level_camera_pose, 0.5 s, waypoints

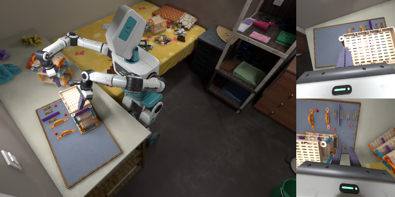R -633 956 841, 0 100 0, -53 0 85, 27. L -416 936 621, -37 88 -28, -59 0 80, 1. Base. Camera 1218, 2 80 60, 100 -3 0
R342739460500600500447500585027 L396734405463588472441500580001 B500500500

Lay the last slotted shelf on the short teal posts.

L396737405462588472441500580000
